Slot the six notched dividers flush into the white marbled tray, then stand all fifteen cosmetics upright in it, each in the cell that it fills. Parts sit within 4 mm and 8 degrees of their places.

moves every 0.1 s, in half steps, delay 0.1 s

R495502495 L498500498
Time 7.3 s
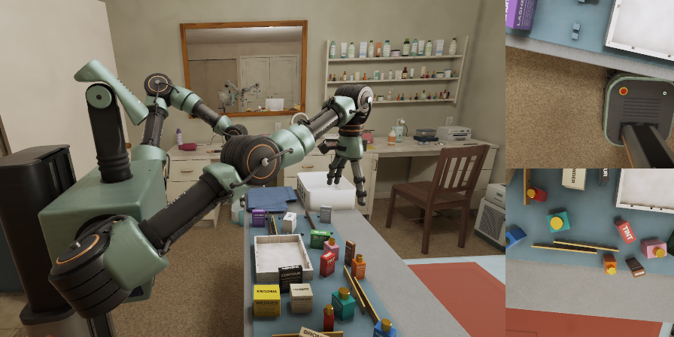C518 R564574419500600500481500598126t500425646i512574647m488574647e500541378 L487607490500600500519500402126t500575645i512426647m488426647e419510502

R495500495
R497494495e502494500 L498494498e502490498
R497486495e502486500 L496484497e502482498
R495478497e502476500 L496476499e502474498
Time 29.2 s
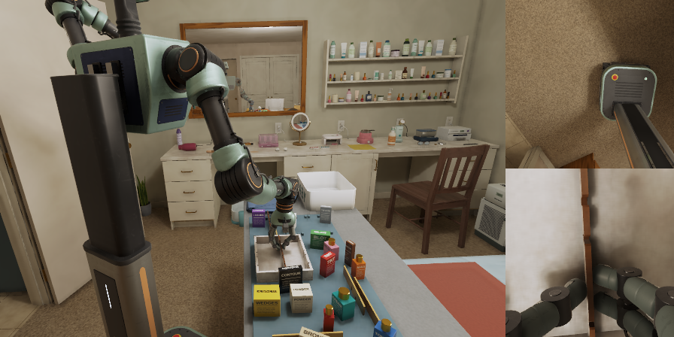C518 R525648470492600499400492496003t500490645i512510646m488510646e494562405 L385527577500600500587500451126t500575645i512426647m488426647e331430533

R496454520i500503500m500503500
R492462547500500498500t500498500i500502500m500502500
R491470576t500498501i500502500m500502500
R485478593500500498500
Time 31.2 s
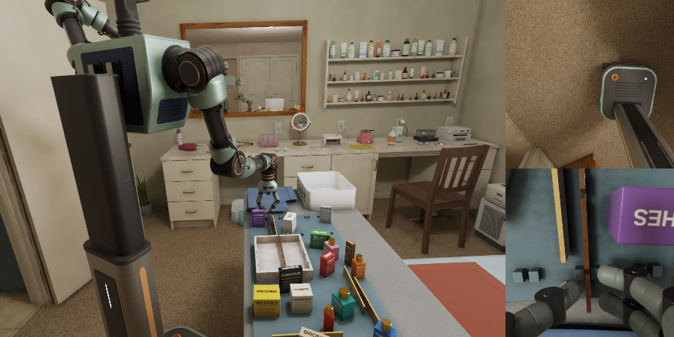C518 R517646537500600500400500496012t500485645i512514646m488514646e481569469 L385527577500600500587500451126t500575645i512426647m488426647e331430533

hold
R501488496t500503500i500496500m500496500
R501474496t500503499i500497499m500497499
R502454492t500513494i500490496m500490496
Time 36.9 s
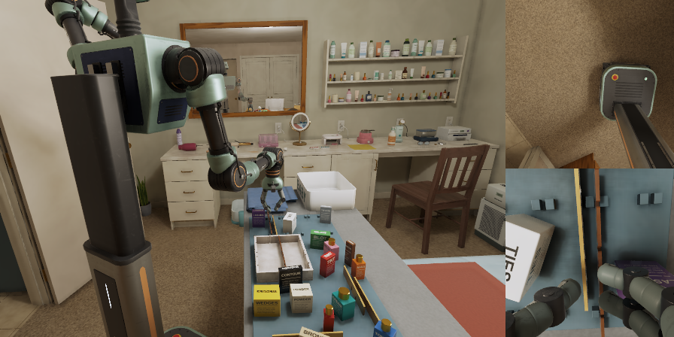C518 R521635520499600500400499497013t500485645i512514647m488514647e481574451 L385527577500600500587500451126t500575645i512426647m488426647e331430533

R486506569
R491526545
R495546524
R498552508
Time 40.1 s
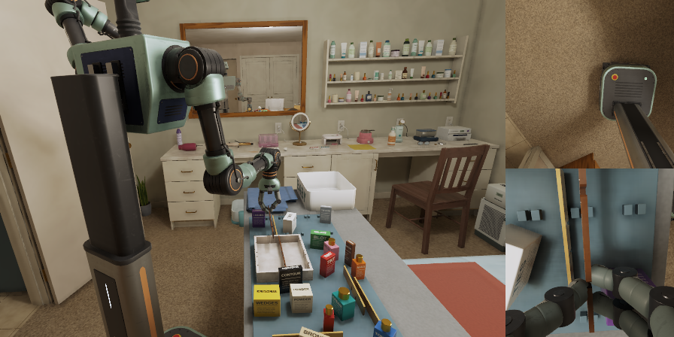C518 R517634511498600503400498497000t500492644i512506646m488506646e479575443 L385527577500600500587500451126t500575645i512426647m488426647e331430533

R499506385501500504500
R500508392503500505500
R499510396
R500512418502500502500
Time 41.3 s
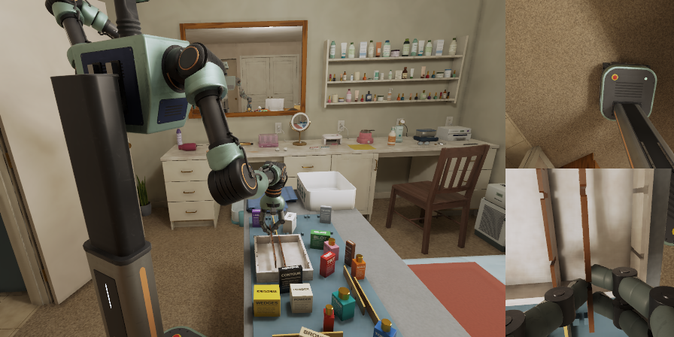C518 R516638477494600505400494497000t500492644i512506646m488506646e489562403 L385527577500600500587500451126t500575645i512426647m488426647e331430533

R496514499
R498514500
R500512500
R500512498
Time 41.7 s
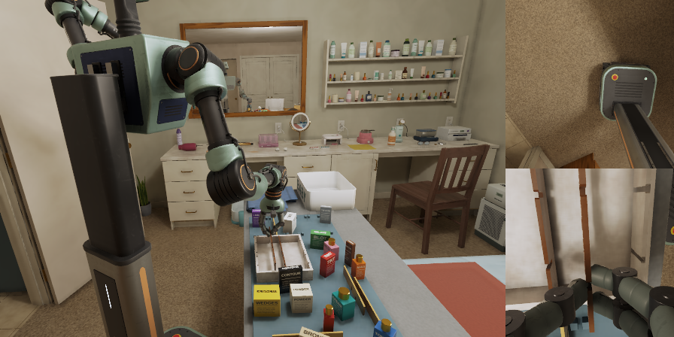C518 R516640477493600505400493497000t500492644i512506646m488507646e489563404 L385527577500600500587500451126t500575645i512426647m488426647e331430533

R499510496
R499508494
R501508496496500499500
R500510500494500499500
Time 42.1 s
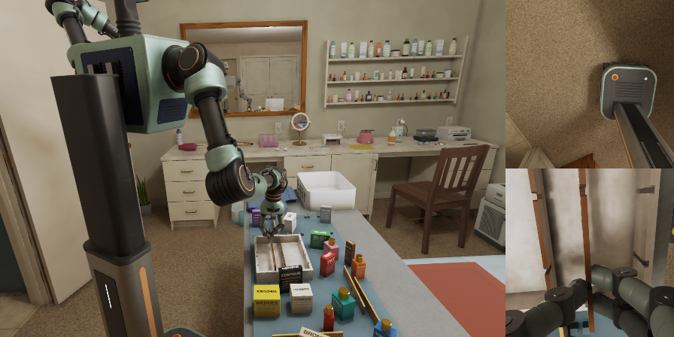C518 R516642477493600505400493497000t500492644i512506646m488506646e488563404 L385527577500600500587500451126t500575645i512426647m488426647e331430533

R498510502494500499500
R498508502
R500504502498500500500
R500504502
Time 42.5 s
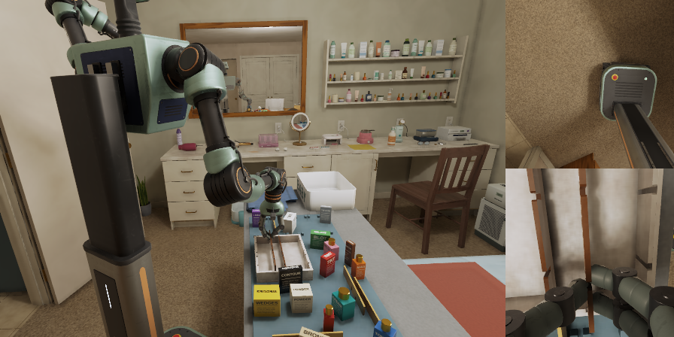C518 R516643477494600501400494497000t500492644i512506646m488506646e486566407 L385527577500600500587500451126t500575645i512426647m488426647e331430533

R500508500
R500512500t500529481i500474485m500474485
R498512500
R498512500
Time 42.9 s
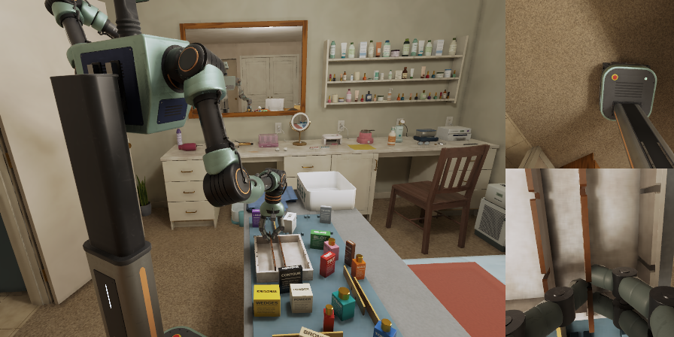C518 R516645477493600501400493497000t500492644i512506646m488506646e486566408 L385527576500600500587500451126t500575645i512426647m488426647e331430533

R500514498
R500514498
R498512500
R498512500
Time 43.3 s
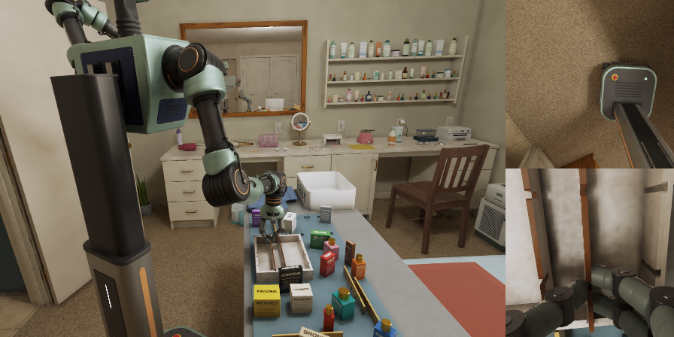C518 R516647477493600501400493497000t500492644i512506646m488506646e485567409 L385527577500600500587500451126t500575645i512426647m488426647e331430533

R498514500
R500512500498500500500
R500508500
hold
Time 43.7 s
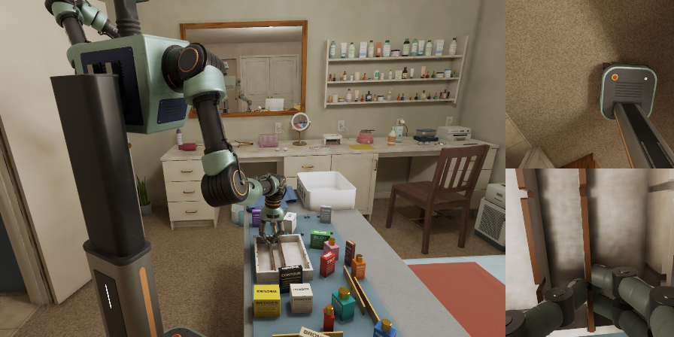C518 R516649477494600500400494497000t500492644i512506646m488506646e484568410 L385527576500600500587500451126t500575645i512426647m488426647e331430533

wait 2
Rt500521488i500481490m500481490
R500504498t500507498i500494498m500494498
Rt500499500i500501500m500501500
Rt500498500i500502500m500502500
Rt500498499i500502499m500502499
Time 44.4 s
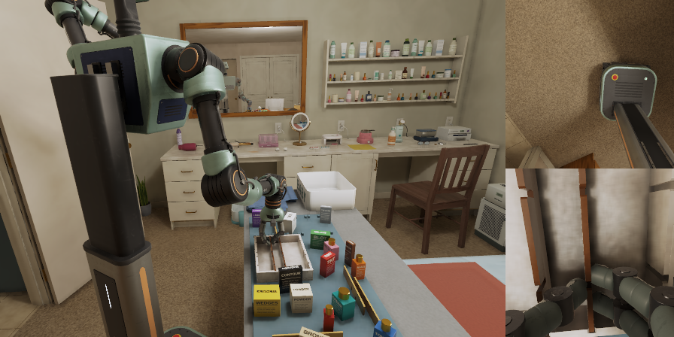C518 R516650477494600500400494497000t500491645i512508647m488508647e484568411 L385527577500600500587500451126t500575645i512426647m488426647e331430533

R498500498
R498486498
R500472500t500496500i500505500m500505500
R503466507t500494501i500506501m500506501
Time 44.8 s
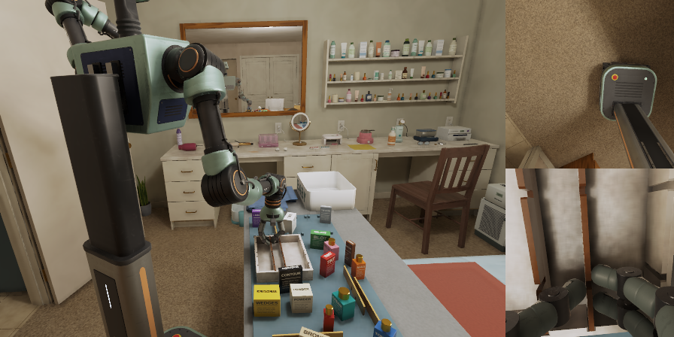C518 R516648477494600500400494497004t500489644i512510646m488510646e485567410 L385527577500600500587500451126t500575645i512426647m488426647e331430533

R505468517t500496501
R514478542499500496500i500503500
R522488564499498494500t500499500m500502500
R524504572499498494500t500499500i500501500
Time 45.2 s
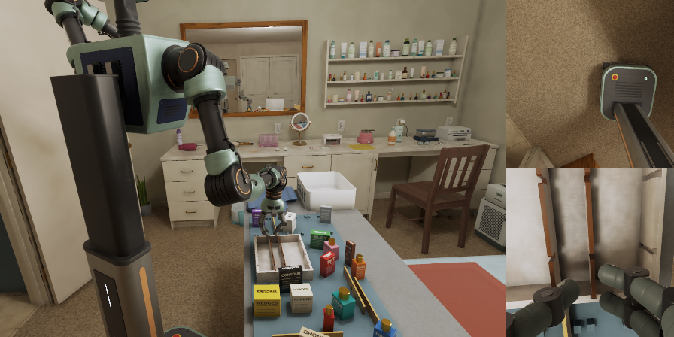C518 R518642482495600500400495497014t500484645i512515647m488515647e486568413 L385527576500600500587500451126t500575645i512426647m488426647e331430533

R524514572501500494500
R518522553501500494500
R508526528
R502518511
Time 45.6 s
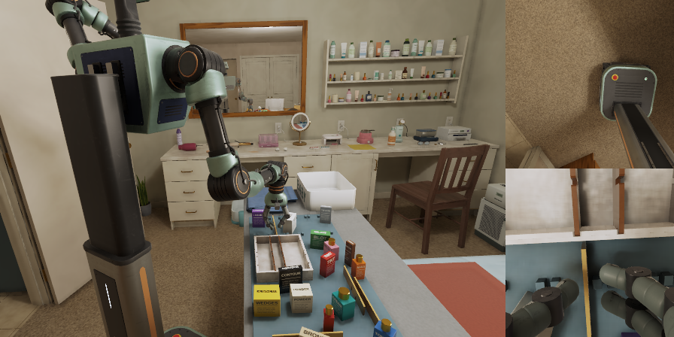C518 R523644497499600500400499497016t500483645i512516647m488516647e484573428 L385527577500600500587500451126t500575645i512426647m488426647e331430533

hold
R501502496
hold
hold
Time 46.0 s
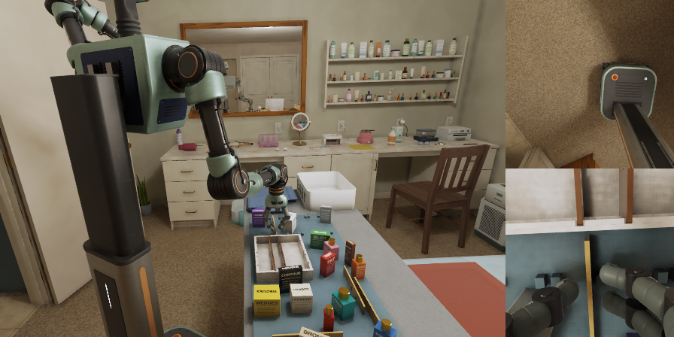C518 R523646498500600500400500496016t500483645i512516647m488516647e484573431 L385527576500600500587500451126t500575645i512426647m488426647e331430533

hold
R500514498
R501526496t500504500i500496500m500496500
R500530498t500505500i500495500m500495500
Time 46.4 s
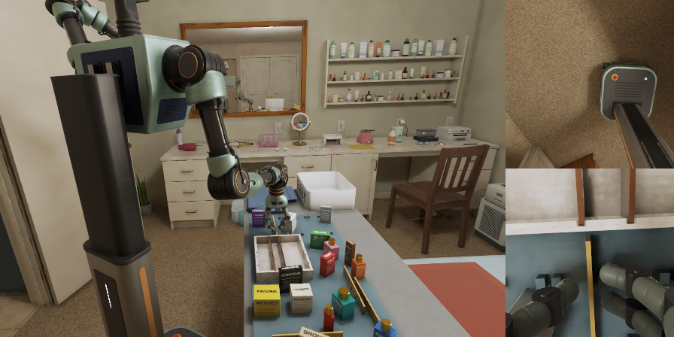C518 R524647498500600500400500496016t500483645i512516647m488516647e484573431 L385527577500600500587500451126t500575645i512426647m488426647e331430533

R500528500i500495500m500495500
R498516500t500505500i500495500m500495500
R498506498t500505500i500495500m500495500
R500502498t500505500i500495500m500495500
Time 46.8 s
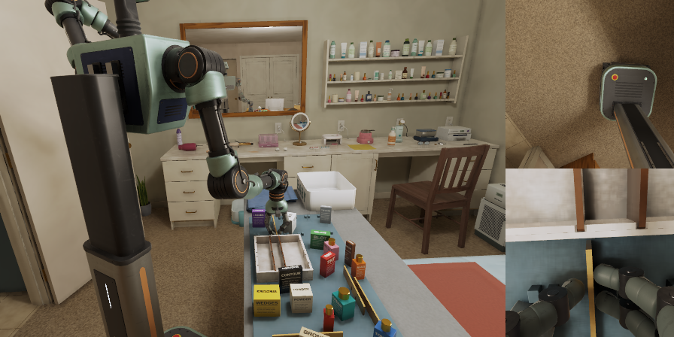C518 R524652498500600500400500496004t500489645i512510647m488510647e483573433 L385527577500600500587500451126t500575645i512426647m488426647e331430533

Rt500499500i500499500m500494500
Rt500512494i500490495m500491495
Rt500524486i500481490m500482490
Rt500532478i500475485m500477485
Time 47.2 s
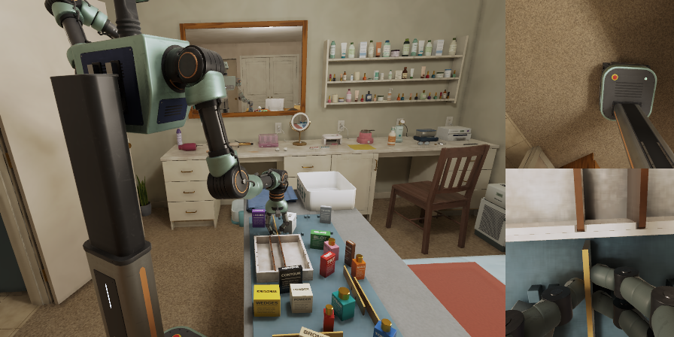C518 R524652498500600500400500496000t500490646i512508647m488507647e484573433 L385527577500600500587500451126t500575645i512426647m488426647e331430533

R500498498i500476486
R498480498t500530480i500475486m500476486
R498460498
R498444498
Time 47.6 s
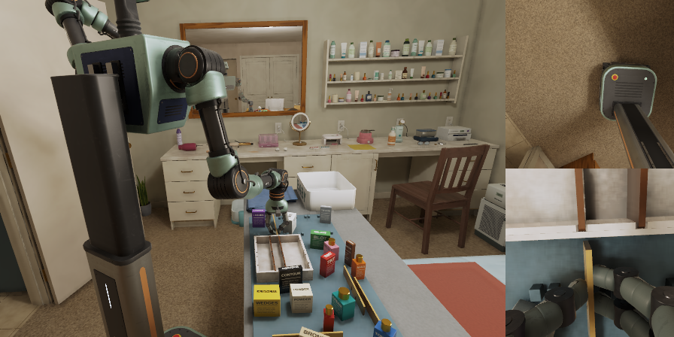C518 R524650498500600500400500497000t500493644i512507646m488507646e484573432 L385527577500600500587500451126t500575645i512426647m488426647e331430533

R499436494500504500500
R494446480500518500500
R485460464498532502500
R480472447498546502500
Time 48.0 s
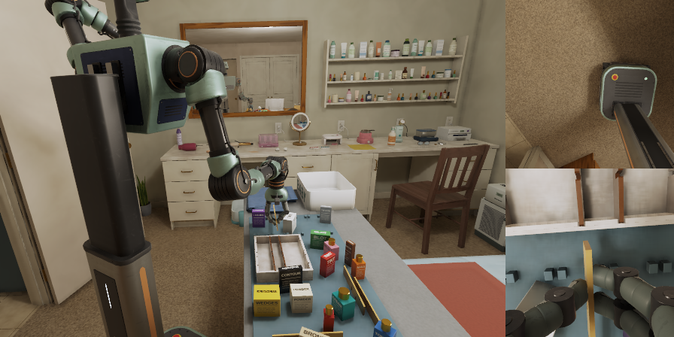C518 R523638497500600500400500502000t500493644i512507646m488507646e485572427 L385527577500600500587500451126t500575645i512426647m488426647e331430533

R477482442500554502500
R476490438499560504500
R476494440499562504500
R477498444499562504500
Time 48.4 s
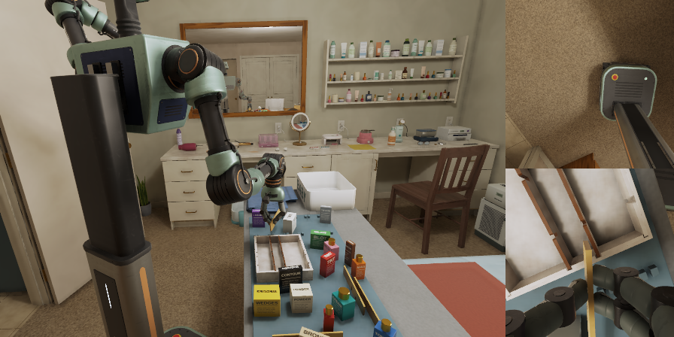C518 R518633485498600499408498539000t500493644i512507646m488507646e486568413 L385527577500600500587500451126t500575645i512426647m488426647e331430533

R480502447499562504500
R483504452499560504500
R484504450499562504500
R487506452501560504500
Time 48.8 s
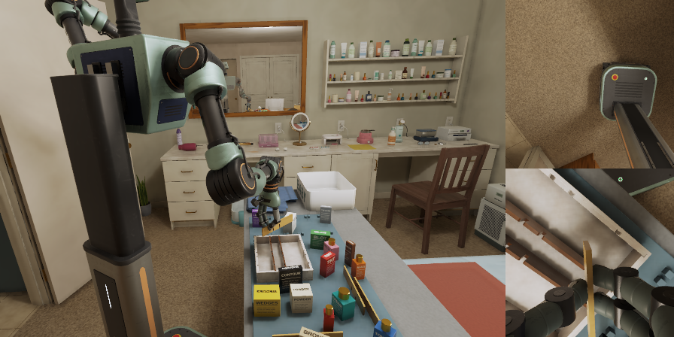C518 R514633474495600501435497576000t500493644i512507646m488507646e489561400 L385527577500600500587500451126t500575645i512426647m488426647e331430533

R489508453502560502500
R493514456502560502500
R494518460502556502500
R498520469502542502500
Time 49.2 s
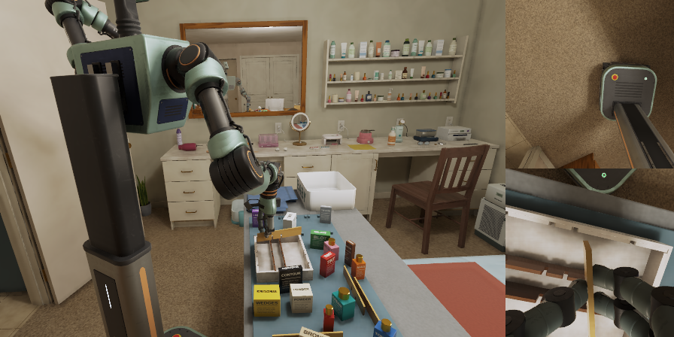C518 R511634464494600504474495596000t500493644i512507646m488507646e493551390 L385527576500600500587500451126t500575645i512426647m488426647e331430533

R500522482502526502500
R498516489500514500500
hold
hold
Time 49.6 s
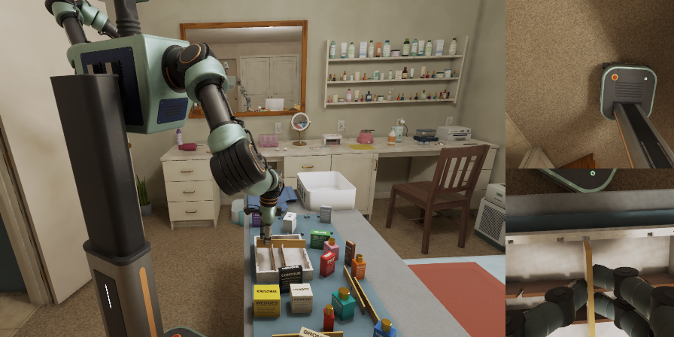C518 R511638459494600506497494600000t500493644i512507646m488507646e494548386 L385527576500600500587500451126t500575645i512426647m488426647e331430533

R500502500500500500500
hold
R498506500504500501500
R498510500508498502500
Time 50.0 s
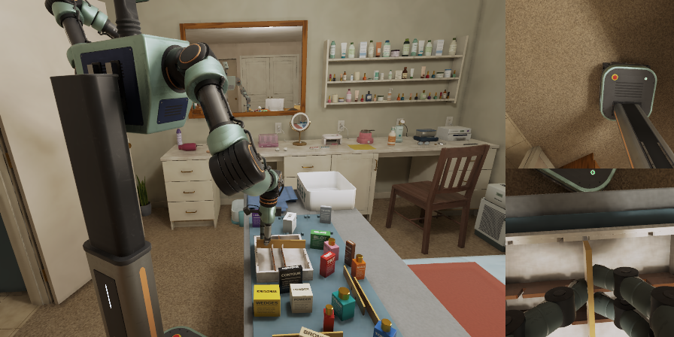C518 R511638460494600506497494600000t500493644i512507646m488507646e494548386 L385527577500600500587500451126t500575645i512426647m488426647e331430533

R498512498
R498514498504500501500
R498514500
R498514498500500500500
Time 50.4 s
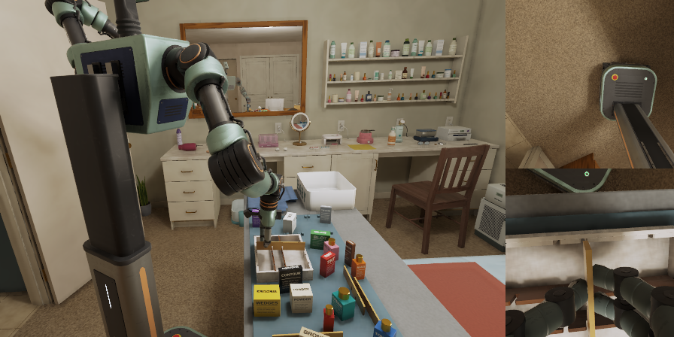C518 R511640460493599510497490599000t500493644i512507646m488507646e493548386 L385527576500600500587500451126t500575645i512426647m488426647e331430533

R500510498
R502508500
R502508500500500498500
R498510498501500494500
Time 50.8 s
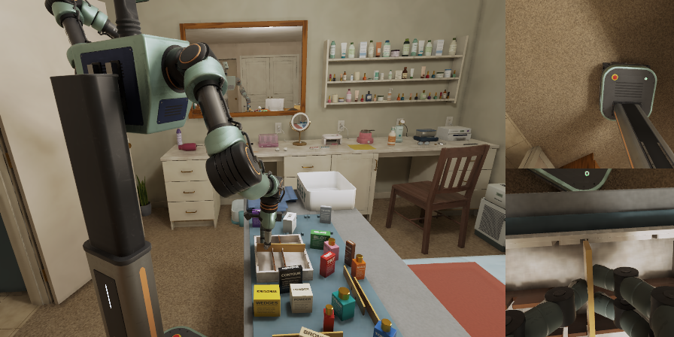C518 R511642460493599510497490599000t500493644i512507646m488507646e492549387 L385527577500600500587500451126t500575645i512426647m488426647e331430533

R496512497500500492500
R496508499
R496504499500500498500
R496504499
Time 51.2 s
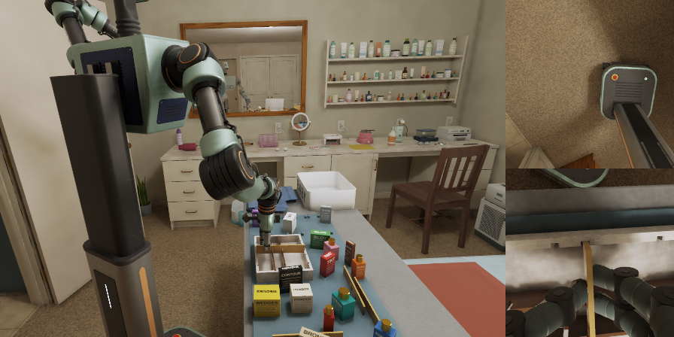C518 R511644460497599510497490599000t500493644i512507646m488507646e488551387 L385527577500600500587500451126t500575645i512426647m488426647e331430533

R498508500
R498512500
R498514500t500529481i500475485
R498512500
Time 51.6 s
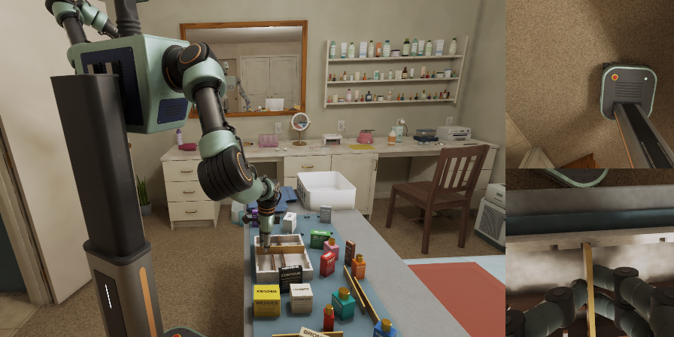C518 R511645460497599510497490599000t500493644i512507646m488507646e487552388 L385527576500600500587500451126t500575645i512426647m488426647e331430533

R498512498
R498514498500500498500
R498514500
R498514500
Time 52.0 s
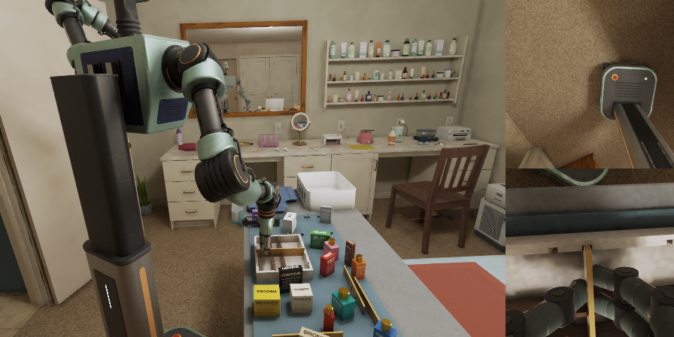C518 R511648460498599510496490599000t500493644i512507646m488507646e485553388 L385527577500600500587500451126t500575645i512426647m488426647e332430533

R498514500
R498512500
R498508500500500498500
hold
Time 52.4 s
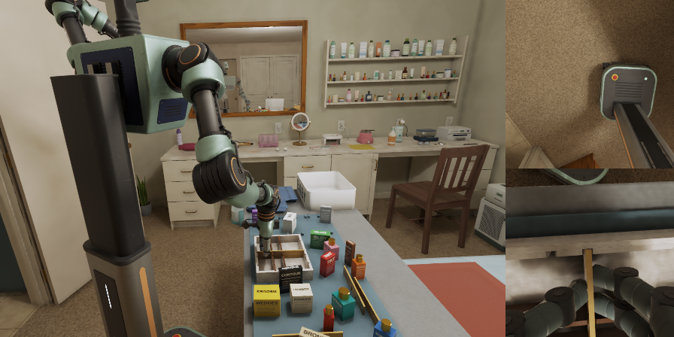C518 R510650460498599510496490599000t500493644i512507646m488507646e484555390 L385527576500600500587500451126t500575645i512426647m488426647e331430533

hold
hold
R498504500t500515492i500486494m500487494
Rt500501500i500499500m500499500
Rt500499500i500501500m500501500
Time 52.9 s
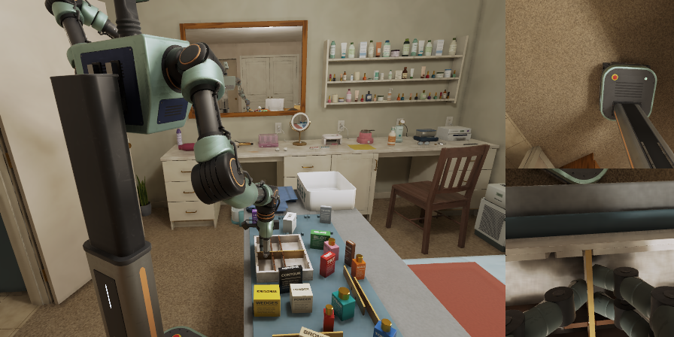C518 R510650460499599510496490599000t500492644i512507646m488507646e483555390 L385527576500600500587500451126t500575645i512426647m488426647e331430533

Rt500499500i500502500m500502500
Rt500500499
R500500498t500501499i500499499m500499499
R500482498t500494500i500506500m500506500
R502464498t500492500
R511456496500506500500t500493501i500506501m500506501
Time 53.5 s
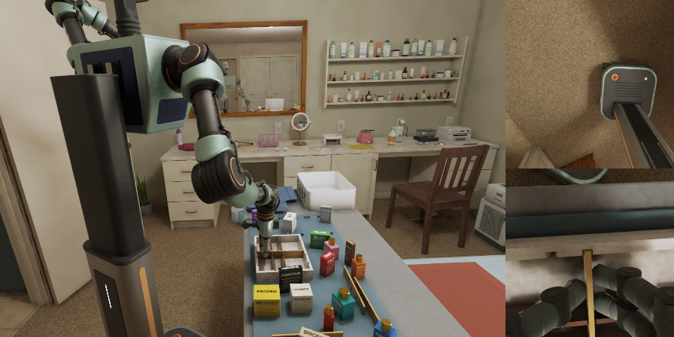C518 R510649460499599510496490599004t500489644i512510646m488510646e484554389 L385527577500600500587500451126t500575645i512426647m488426647e331430533

R524458491498514500500t500498500i500503500
R546464487498524500500t500500501
R565470481498534500500m500501500
R578476477498540500500
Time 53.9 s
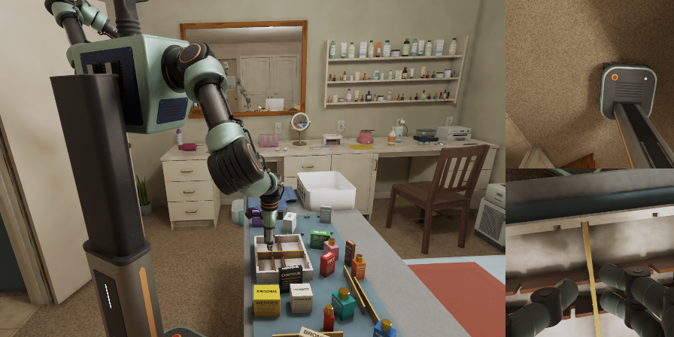C518 R516639458500600509506491599016t500483645i512515646m488515647e496546385 L385527576500600500587500451126t500575645i512426647m488426647e331430533

R582480476498542502500
R584484476498544502500
R584488478496544499500
R584490476496546499500
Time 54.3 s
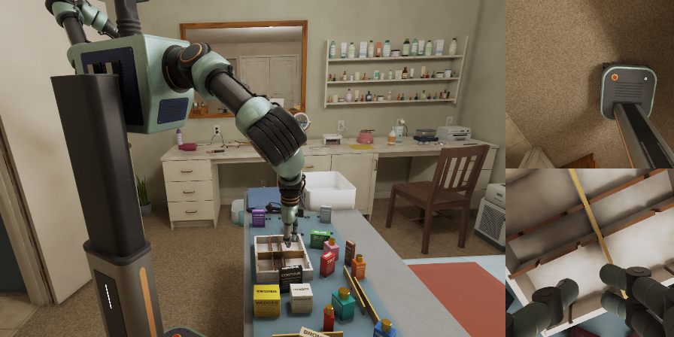C518 R533635453501600507536493593016t500483646i512516646m488516647e516530387 L385527576500600500587500451126t500575645i512426647m488426647e331430533

R584492476498546500500
R582494476498544502500
R584496476498544502500
R584498476498544502500
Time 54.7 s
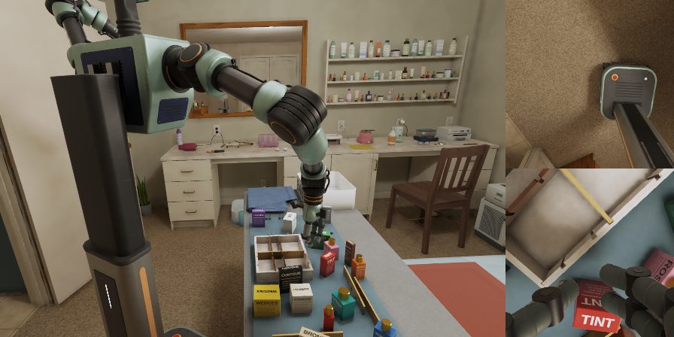C518 R552632448502600504566496575016t500483646i512516646m488516647e526522391 L385527577500600500587500451126t500575645i512426647m488426647e331430533

R584498476498544502500
R582500478498542502500
R582500476498544500500
R582502476498544500500
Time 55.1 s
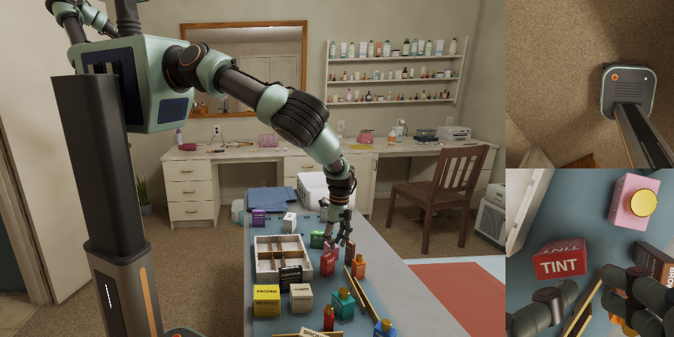C518 R571632443501600501586498550016t500483646i512516646m488516647e527526395 L385527576500600500587500451126t500575645i512426647m488426647e331430533

R576504477498540502500
R559510483500530502500
R541512488500522500500
R518510493
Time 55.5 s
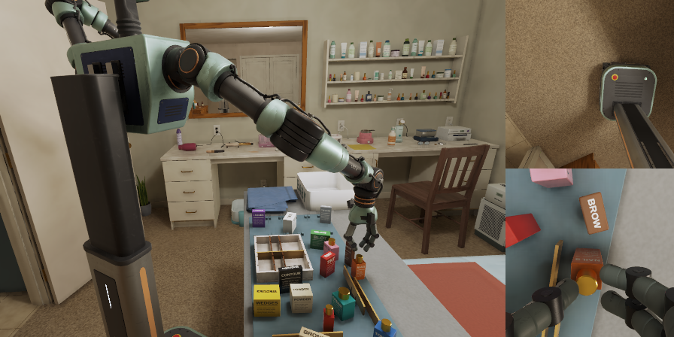C518 R587633438500600501597500523016t500483646i512516646m488516647e527535403 L385527576500600500587500451126t500575645i512426647m488426647e331430533

hold
hold
hold
hold
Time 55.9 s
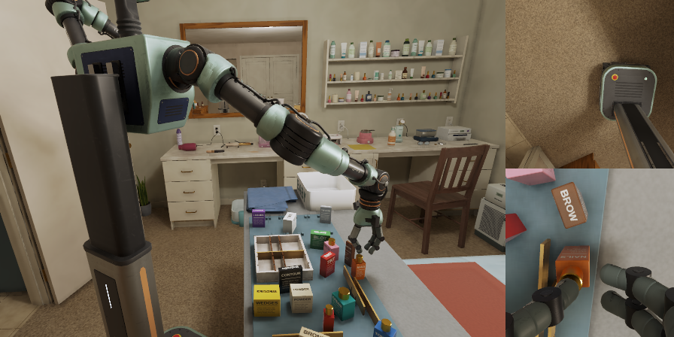C518 R589634438500600500598500519016t500483646i512516646m488516647e527538406 L385527576500600500587500451126t500575645i512426647m488426647e331430533

hold
B496498495
B484494482
R499500496 B469489466
